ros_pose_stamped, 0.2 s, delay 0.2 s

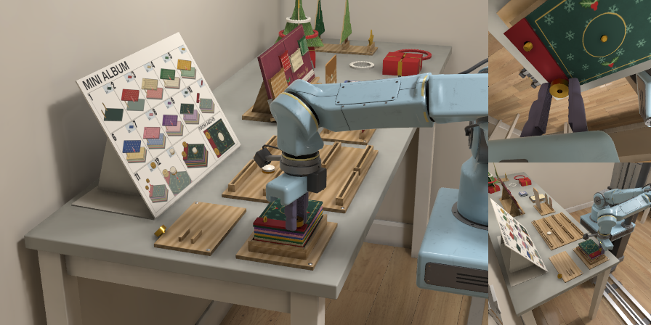R 369 364 66, 0 0 -100, -26 -96 0, 23. Camera 27 1584 683, 32 -87 -38, -94 -33 -2
pose: {position: {x: 0.3689, y: 0.3638, z: 0.0658}, orientation: {x: -0.991, y: 0.133, z: 0.000, w: 0.002}}
gripper: {position: 0.0234}

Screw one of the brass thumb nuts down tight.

pose: {position: {x: 0.3679, y: 0.3643, z: 0.0638}, orientation: {x: -0.981, y: 0.193, z: 0.001, w: -0.002}}
gripper: {position: 0.0176}
